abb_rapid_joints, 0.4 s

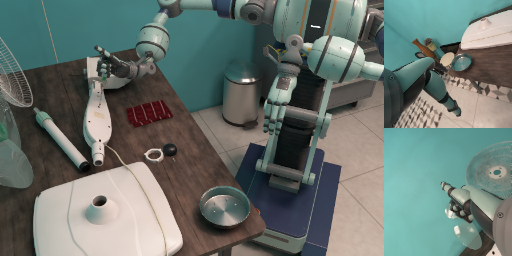R joints -14 88 -14 98 124 61 43, 551 -617 274, 97 16 21, 8 -93 35, 0, tips 68 94 80, 22 39 60, 5 38 58, -12 34 51. L joints 92 14 -81 107 56 -98 87, 517 -41 223, 0 0 -100, -100 0 0, 96, tips 15 12 123, 21 -106 124, 4 -106 125, -13 -107 122. Torso joints 317. Camera 1496 97 982, -71 -29 -64, -38 93 0
T_ROB_R: MoveAbsJ [-13.8,88.4,-13.6,98.1,123.8,61.4,42.5], vmax, fine, tool0;
T_ROB_R: g_MoveTo 0.0;
T_ROB_R: Set_thumb [67.9,93.8,79.9];
T_ROB_R: Set_index [22.2,39.3,60.4];
T_ROB_R: Set_middle [4.9,37.6,57.7];
T_ROB_R: Set_ring [-11.9,34.4,51.1];
T_ROB_L: MoveAbsJ [92.2,14.5,-81.2,106.6,56.5,-98.3,87.0], vmax, fine, tool0;
T_ROB_L: g_MoveTo 96.0;
T_ROB_L: Set_thumb [15.1,12.0,123.1];
T_ROB_L: Set_index [21.1,-105.7,124.2];
T_ROB_L: Set_middle [4.0,-106.2,125.3];
T_ROB_L: Set_ring [-12.5,-106.9,121.6];
Set_torso [317.2];

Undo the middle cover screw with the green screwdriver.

T_ROB_R: MoveAbsJ [17.3,54.7,-13.2,89.4,122.5,80.9,2.8], vmax, fine, tool0;
T_ROB_R: Set_thumb [64.2,96.1,79.9];
T_ROB_R: Set_index [22.5,43.8,57.3];
T_ROB_R: Set_middle [5.0,43.3,52.8];
T_ROB_R: Set_ring [-12.6,39.0,46.7];
